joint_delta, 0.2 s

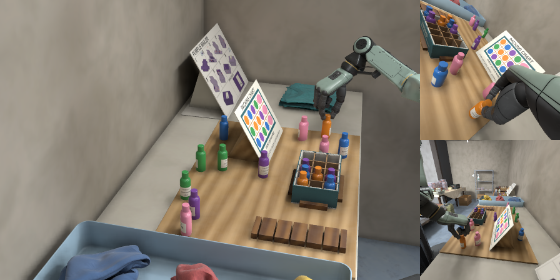R joints 86 20 83 40 -95 -76, 251 -504 103, 6 0 -100, 100 -7 6, 6, tips 19 37 149, 21 73 150, 8 53 89, -14 48 79. Torso joints 718. Base. Camera 1314 937 908, -35 -82 -46, -92 39 0

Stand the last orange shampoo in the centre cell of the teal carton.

R500500501500500500494t502514496i502489496m500500497r500500496 B500500500
